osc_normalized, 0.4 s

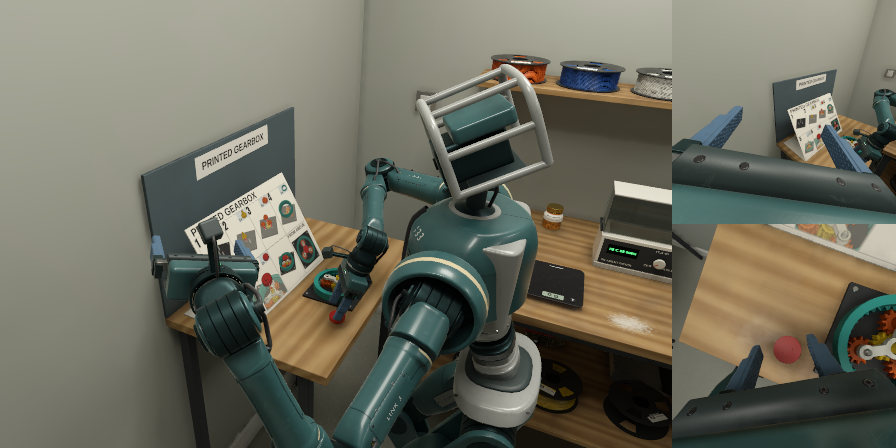R 328 -23 868, 34 20 -92, 52 -85 0, 61. L 372 420 1271, 72 -69 -7, -68 -69 -24, 110. Base. Camera -56 929 1653, 34 -82 -47, -92 -39 3

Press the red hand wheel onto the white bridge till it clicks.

[-0.004, -0.012, -0.118, 0.000, 0.000, 0.000, -0.05, 0.000, 0.000, 0.000, 0.000, 0.000, 0.000, -1.00, 0.000, 0.000, 0.000]
